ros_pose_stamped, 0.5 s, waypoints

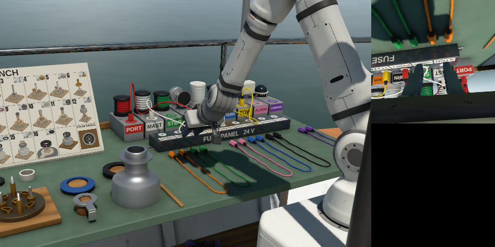R 589 135 943, 72 1 -69, 3 100 4, 31. Camera -517 771 1429, 82 -46 -34, -48 -88 3
pose: {position: {x: 0.5892, y: 0.1352, z: 0.9433}, orientation: {x: 0.019, y: 0.919, z: 0.011, w: 0.393}}
gripper: {position: 0.0311}

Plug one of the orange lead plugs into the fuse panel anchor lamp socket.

pose: {position: {x: 0.6238, y: 0.1373, z: 0.8698}, orientation: {x: 0.001, y: 0.925, z: 0.003, w: 0.380}}
